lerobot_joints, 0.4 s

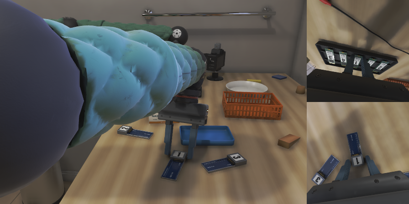R joints 98 11 -103 87 -81 99 3, 758 90 18, -11 -33 -94, -95 32 0, 45. L joints 92 72 -95 83 116 -86 92, 768 600 24, -6 -43 -90, 99 -14 -1, 21. Torso joints 474. Base. Camera 723 -441 359, -4 93 -37, 100 4 -2
{"right_j1.pos": 98.3, "right_j2.pos": 10.9, "right_j3.pos": -103.3, "right_j4.pos": 87.2, "right_j5.pos": -80.6, "right_j6.pos": 98.6, "right_j7.pos": 2.9, "right_grip.pos": 41, "left_j1.pos": 91.8, "left_j2.pos": 71.6, "left_j3.pos": -94.6, "left_j4.pos": 82.9, "left_j5.pos": 116.0, "left_j6.pos": -85.8, "left_j7.pos": 91.8, "left_grip.pos": 19, "t1.pos": 473.8, "forward.pos": 0.0, "left.pos": 0.0, "turn_left.pos": 0.0}

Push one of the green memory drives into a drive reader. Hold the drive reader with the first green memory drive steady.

{"right_j1.pos": 98.5, "right_j2.pos": 10.9, "right_j3.pos": -103.2, "right_j4.pos": 87.2, "right_j5.pos": -80.4, "right_j6.pos": 98.9, "right_j7.pos": 2.9, "right_grip.pos": 22, "left_j1.pos": 91.8, "left_j2.pos": 71.7, "left_j3.pos": -94.6, "left_j4.pos": 83.0, "left_j5.pos": 116.0, "left_j6.pos": -85.8, "left_j7.pos": 91.8, "left_grip.pos": 0, "t1.pos": 473.9, "forward.pos": 0.0, "left.pos": 0.0, "turn_left.pos": 0.0}
